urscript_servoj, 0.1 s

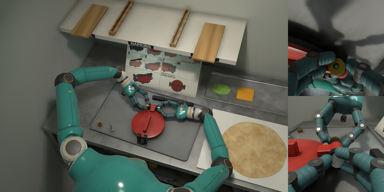R joints 72 30 -45 63 139 -62 3, 541 89 45, -18 98 -10, 98 18 0, 6, tips 0 -13 145, 12 7 145, -12 13 146. L joints 114 69 -115 82 -11 60 0, 526 168 43, -13 -75 -65, 99 -3 -17, 20, tips 0 22 146, 12 -9 142, -12 -21 147. Torso joints 435. Base. Camera -311 -379 1374, 52 34 -78, 47 -88 -7
servoj([1.2643, 0.5170, -0.7906, 1.1072, 2.4206, -1.0761, 0.0522]) # right
rq_move(244) # right
set_thumb([0.000, -0.013, 0.145]) # right
set_index([0.012, 0.007, 0.145]) # right
set_middle([-0.012, 0.013, 0.146]) # right
servoj([1.9840, 1.2114, -2.0059, 1.4243, -0.1860, 1.0514, -0.0065]) # left
rq_move(215) # left
set_thumb([0.000, 0.022, 0.146]) # left
set_index([0.012, -0.009, 0.142]) # left
set_middle([-0.012, -0.021, 0.147]) # left
set_torso([0.435])
set_base([0.000, 0.000, 0.0000])

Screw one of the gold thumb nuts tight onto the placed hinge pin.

servoj([1.2671, 0.5162, -0.7912, 1.1020, 2.4197, -1.0776, 0.0519]) # right
rq_move(255) # right
set_thumb([0.000, 0.002, 0.138]) # right
set_index([0.012, 0.008, 0.146]) # right
set_middle([-0.012, -0.003, 0.139]) # right
servoj([1.9396, 1.1418, -1.9950, 1.2851, -0.1245, 1.2099, 0.0475]) # left
rq_move(214) # left
set_thumb([0.000, 0.017, 0.146]) # left
set_index([0.012, -0.013, 0.146]) # left
set_middle([-0.012, -0.016, 0.147]) # left
